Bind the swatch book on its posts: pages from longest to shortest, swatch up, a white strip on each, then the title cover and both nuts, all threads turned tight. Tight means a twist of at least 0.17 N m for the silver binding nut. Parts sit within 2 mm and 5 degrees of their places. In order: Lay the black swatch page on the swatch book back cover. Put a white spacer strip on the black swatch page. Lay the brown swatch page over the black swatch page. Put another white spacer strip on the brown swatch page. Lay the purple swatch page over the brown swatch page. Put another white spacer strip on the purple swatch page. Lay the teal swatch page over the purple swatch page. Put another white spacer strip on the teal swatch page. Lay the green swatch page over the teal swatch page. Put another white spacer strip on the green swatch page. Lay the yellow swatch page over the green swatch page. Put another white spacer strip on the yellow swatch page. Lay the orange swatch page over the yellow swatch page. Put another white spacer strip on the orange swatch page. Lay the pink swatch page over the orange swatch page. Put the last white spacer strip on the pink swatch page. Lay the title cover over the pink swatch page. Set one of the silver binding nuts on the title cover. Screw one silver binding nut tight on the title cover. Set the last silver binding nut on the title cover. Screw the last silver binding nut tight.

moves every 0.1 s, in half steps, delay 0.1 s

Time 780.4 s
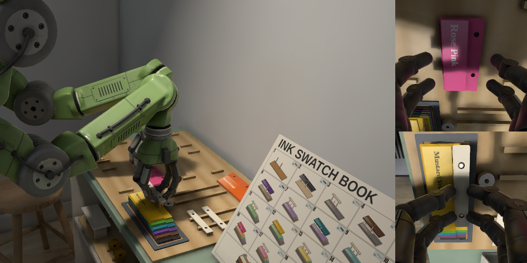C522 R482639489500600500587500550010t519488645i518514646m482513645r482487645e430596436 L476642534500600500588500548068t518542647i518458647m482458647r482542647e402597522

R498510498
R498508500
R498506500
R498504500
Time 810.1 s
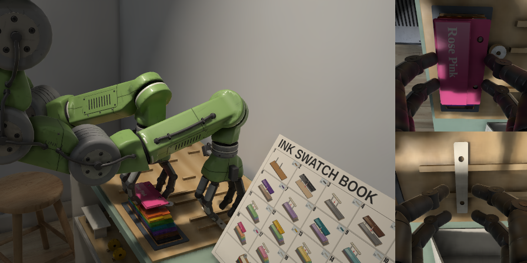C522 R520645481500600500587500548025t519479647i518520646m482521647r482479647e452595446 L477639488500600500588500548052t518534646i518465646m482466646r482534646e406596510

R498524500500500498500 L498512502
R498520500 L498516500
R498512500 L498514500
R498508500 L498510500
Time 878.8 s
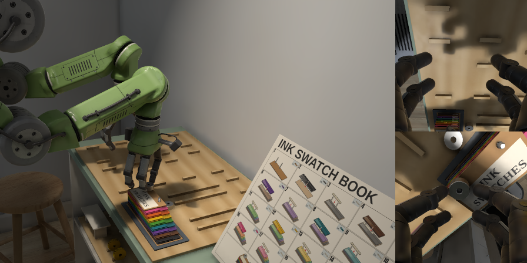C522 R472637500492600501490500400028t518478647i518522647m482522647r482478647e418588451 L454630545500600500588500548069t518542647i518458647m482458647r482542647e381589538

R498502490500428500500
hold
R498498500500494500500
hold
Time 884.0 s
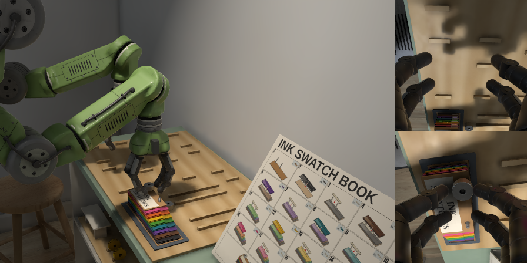C522 R478638496504600494582500557028t519478647i518522647m482521647r482479646e420599452 L455630545500600500588500548069t518542647i518458647m482458647r482542647e381589538

R510498512500382500500m500501500
R505500514500382500500
R503498514500382498500
R499498516500382498500
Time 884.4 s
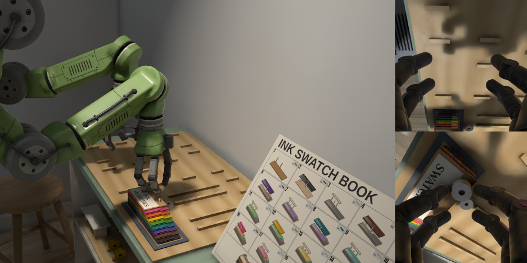C522 R480638499508600499512500599028t519478647i518522647m482521647r482479647e419597452 L455630545500600500588500548069t518542647i518458647m482458647r482542647e381589538

R495498516500382500500
R491500514500382500500
R489500514500382500500
R488498512502382500500
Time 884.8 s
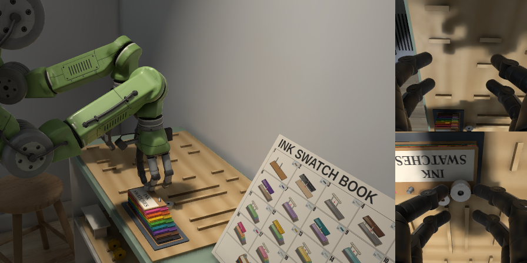C522 R479638502506600505433500574028t519478647i518522647m482522647r482478647e418595451 L455630545500600500588500548069t518542647i518458647m482458647r482542647e381589538

R486498509500382500500
R482498503500382500500
R480498501500382500500
R482498497500382500500
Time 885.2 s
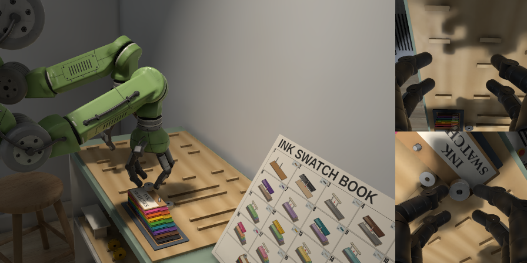C522 R476637504500600508400500499028t519478647i518522647m482522647r482478647e418591451 L455630545500600500588500548069t518542647i518458647m482458647r482542647e381589538

R482500495500382500500
R484498491500382500500e498486500
R484498489500380500500e500494500
R489500486500382500500e500498500 Le500502500
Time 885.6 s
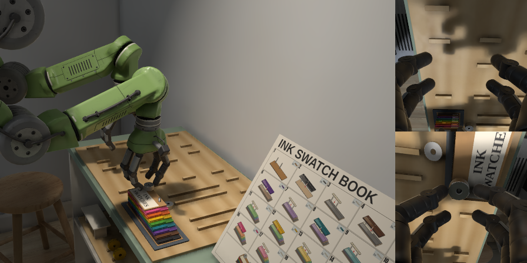C522 R473637502494600505435500424028t519478647i518522647m482522647r482478647e418588451 L454630545500600500588500548069t518542647i518458647m482458647r482542647e381589538

R491502484500380500500e502500500
R495502484500382500500e500496500 Le500504500
R499502484500382500500e500494500 Le500504500
R499502486500412500500e500494500 Le500504500
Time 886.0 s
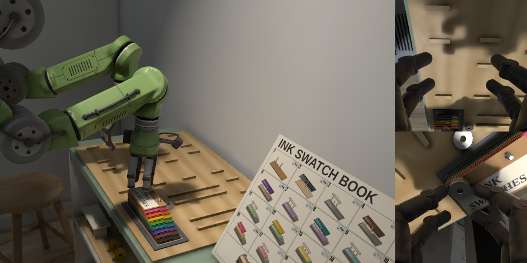C522 R472638499492600499514500401028t519478647i518522647m482522647r482478647e418587451 L454631545500600500588500548069t518542647i518458647m482458647r482542647e381590538

R498500492500456500500
hold
hold
Ri500499500m500499500
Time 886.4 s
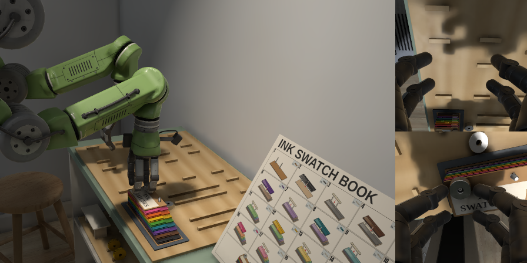C522 R472638498493600497533500405028t519478647i518522647m482522647r482478647e418586451 L454630545500600500588500548069t518542647i518458647m482458647r482542647e381590538

Rt500505500i500495500m500495500r500505500
R498498502500504500500
R498498504500528500500t500505500i500495500m500495500r500505500
R498498508500556500500t500501499i500498499m500498499r500502499
R500498512500586500500t500506498i500490497m500492497r500508497 Le498494500
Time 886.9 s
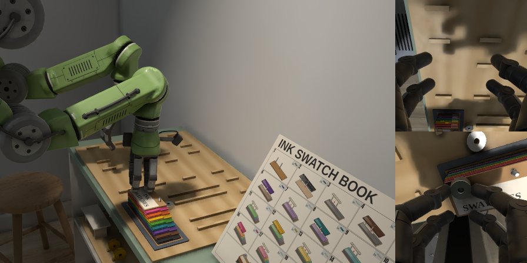C522 R472638499492600499513500401021t518482647i518518647m482516647r482483646e418588451 L454630545500600500588500548069t518542647i518458647m482458647r482542647e381590538

R499498514500606500500t500511495i500483493m500485494r500514494
R503498514500618500500t500514495i500480492m500483493r500517493
R505498514500620500500m500488495r500512495
R510498512500618500500t500515495i500480492m500491497r500509497
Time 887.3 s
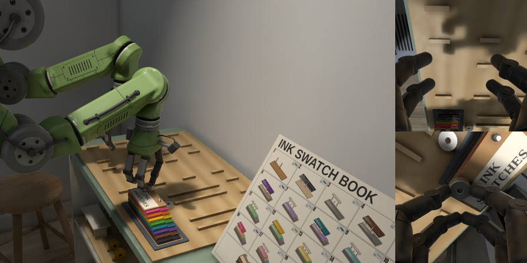C522 R473638502494600505438500421018t518483646i518517646m482506642r482494642e419594452 L455630545500600500588500548069t518542647i518458647m482458647r482542647e381589538

R512498510500618500500
R514500507500618500500m500492496
R514500503500618500500
R514500499500618500500
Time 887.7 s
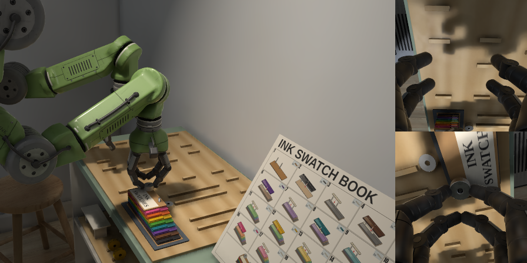C522 R476638504500600508400500494018t518483647i518516646m482506643r482494643e420600452 L455630545500600500588500548069t518542647i518458647m482458647r482542647e381589538

R514500495500620500500
R512500490500618500500
R510500488500620500500
R507500486500618502500
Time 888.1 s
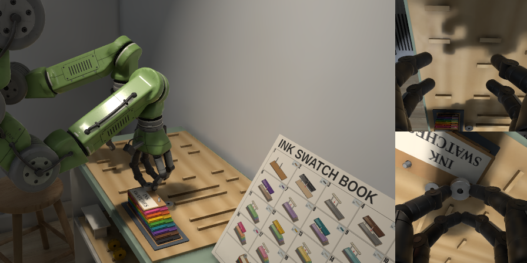C522 R479638503506600506430500571018t518483647i518516646m482506643r482494643e421605453 L455630545500600500588500548069t518542647i518458647m482458647r482542647e381589538

R505500484500618502500
R501500484500620502500
R497502484500618500500
R493502484500618500500
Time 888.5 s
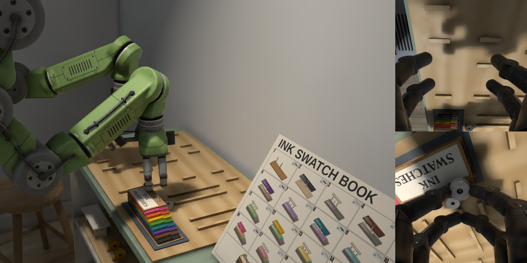C522 R481638499508600500507500600018t518483647i518516646m482506643r482494643e422607454 L455630545500600500588500548069t518542647i518458647m482458647r482542647e381589538

R491502484500618500500
R487500485500620502500
R482500487500620502500i499481492r500508496
R480500491500618500500
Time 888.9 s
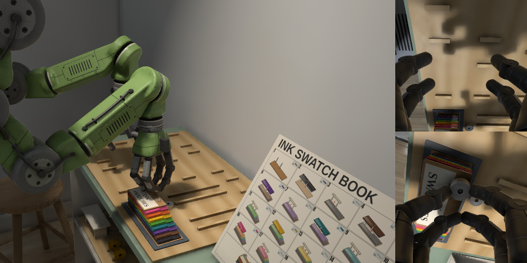C522 R479638496505600494580500560018t518483647i518517647m482506643r482494643e421603453 L455630545500600500588500548069t518542647i518458647m482458647r482542647e381589537

R480500495500610500500t501513495i499482493m500493497r500507497
R486500497500572500500i499482493r500506497
Rt500511495i499482493m500494497
Ri499483493m500495497r500505497
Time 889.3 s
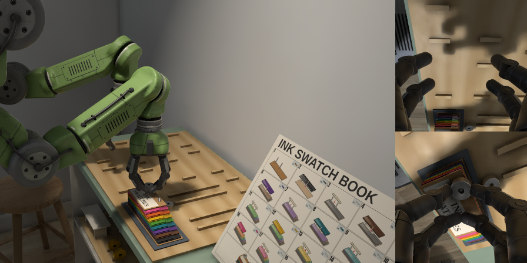C522 R477638495501600492599499511018t519484647i518518647m482506643r482494643e420601453 L454630545500600500588500548069t518542647i518458647m482458647r482542647e381589538

R496498502t500510496i499483494m500495498r500504498
Rt500511495i499481492m500494497r500506497
Rt501513494i499479491m500492496r500508496
Ri499478491m500491496
Rt500512495i499480492m500492496
Rt500505498i500491497m500497499r500503499
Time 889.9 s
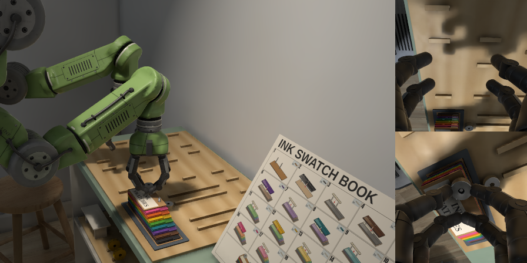C522 R477638495501600492599500511018t519484646i518518647m482506643r482494642e420601453 L455630545500600500588500548069t518542647i518458647m482458647r482542647e381589538

Rt499500500i500501500m500501500r500499500
Rt500499500m500501500
Rt500498500i500501500m500502500r500498500
Rt500498500i500501500m500502500r500498500
Rt500496500i500503500m500504500r500496500
Rt500498500i500504500
Ri500502500m500504501r500496501
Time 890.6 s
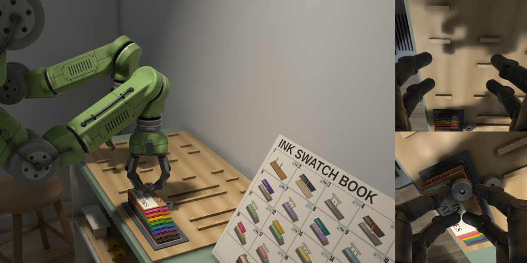C522 R476638495501600492599500512026t518480646i518522647m482510643r482490643e420601453 L454630545500600500588500548069t518542647i518458647m482458647r482542647e381589538

Rt500499500i500500499m500507502r500493502
Rm500508503r500492503
R502498500500480500500m500508502r500492502e498488498 Le500502500
R506498500500454500500m500505502r500495502
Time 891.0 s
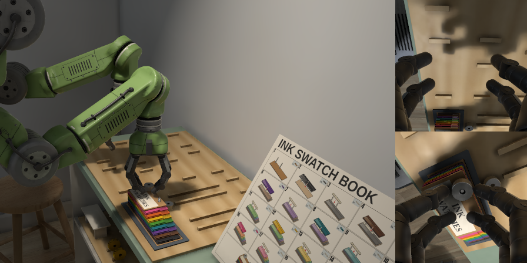C522 R476638495501600492599500513028t518478646i518522646m482517645r482483645e420600453 L454630545500600500588500548069t518542647i518458647m482458647r482542647e381589538

R510496502500422500500m500503501r500497501
R512496506500398500500m500502501r500498501
R510496510500386500500
R508498512500382500500
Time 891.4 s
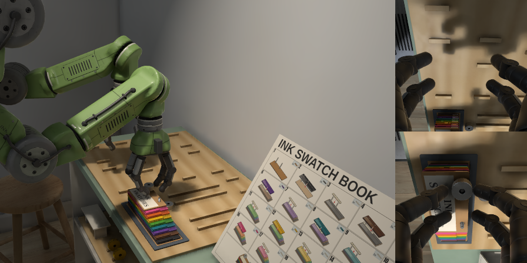C522 R479638496505600494574500567028t518478646i518522646m482521647r482479646e420598452 L454630545500600500588500548069t518542647i518458647m482458647r482542647e381590538

R505498514500382500500
R503498516500382500500
R499498516502382500500
R495498516502382500500
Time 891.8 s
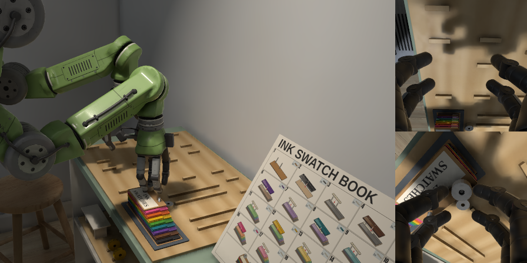C522 R480638499508600500499500600028t518478646i518522646m482521647r482479647e419596452 L454630545500600500588500548069t518542647i518458647m482458647r482542647e381590538

R491500514500382500500
R489500514500382498500
R488498512500382500500
R484498507500382500500
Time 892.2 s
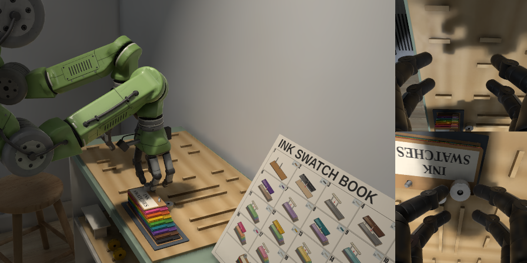C522 R479638503505600506424500565028t518478646i518522646m482521647r482479647e418593451 L455630545500600500588500548069t518542647i518458647m482458647r482542647e381590538

R482498503502382500500
R482500501502382500500
R482498497500380500500
R482498493500382500500
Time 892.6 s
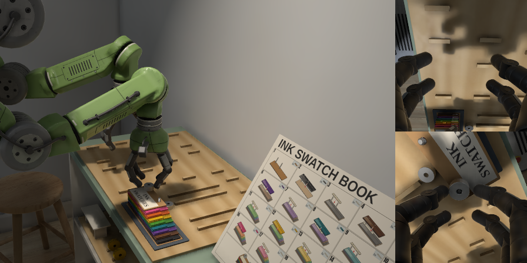C522 R475638504499600508401500486028t518478647i518522646m482521647r482479647e418589451 L455630545500600500588500548069t518542647i518458647m482458647r482542647e381590538

R482498491500382500500
R484500489500382500500e500494500
R489500486500382500500e502502500
R493500484502382500500e502502500
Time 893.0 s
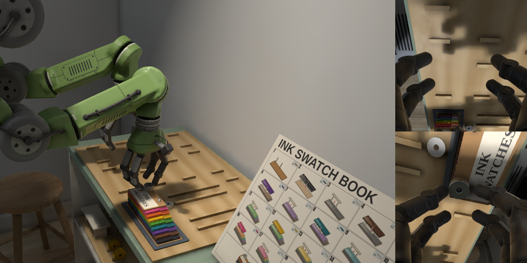C522 R472638502493600504445500417028t518478647i518522646m482521647r482479647e418587451 L454631545500600500588500548069t518542647i518458647m482458647r482542647e381590538

R497500482500380500500e500498500
R497504482500382500500e500502500
R498502488500414500500
R498500494500460500500
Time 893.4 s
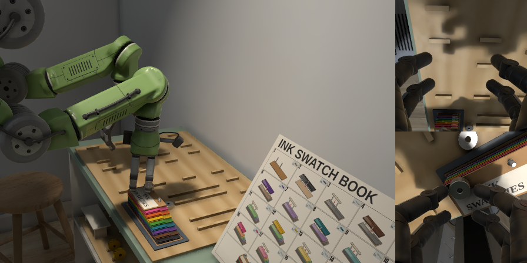C522 R472638498492600498524500403028t518478647i518522646m482521647r482479647e418587451 L455630545500600500588500548069t518542647i518458647m482458647r482542647e381590538

hold
hold
R500498500t500501500m500499500r500501500
R500498502500506500500t500505500i500496500m500495500r500505500
